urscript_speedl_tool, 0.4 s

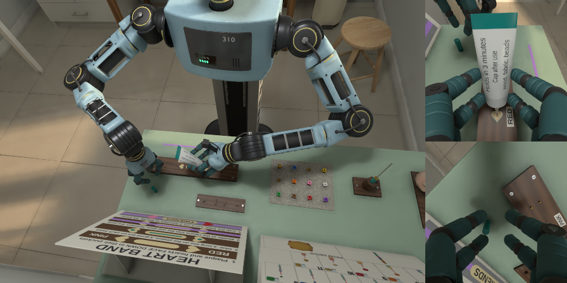R -292 787 355, -2 100 -2, 73 3 68, 21, tips 19 -18 131, 19 19 131, -19 19 131, -19 -18 131. L -136 789 391, -81 57 13, 16 0 99, 33, tips 19 24 131, 19 -25 132, -19 -21 131, -19 22 131. Base. Camera 862, -9 86 50, 99 10 0

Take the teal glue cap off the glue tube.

speedl(in_tool([0.209, 0.048, 0.004, -0.02, -0.01, 1.00]), a=5) # right
rq_move(214) # right
set_thumb([0.000, 0.002, 0.000]) # right
set_index([0.000, 0.000, 0.000]) # right
set_middle([0.000, 0.000, 0.000]) # right
set_ring([0.000, 0.000, 0.000]) # right
speedl(in_tool([-0.002, 0.000, 0.002, 0.00, 0.00, 0.00]), a=5) # left
rq_move(215) # left
set_thumb([0.000, 0.000, 0.000]) # left
set_index([0.000, 0.000, 0.000]) # left
set_middle([0.000, 0.000, 0.000]) # left
set_ring([0.000, 0.000, 0.000]) # left
set_base([0.000, 0.000, 0.000])
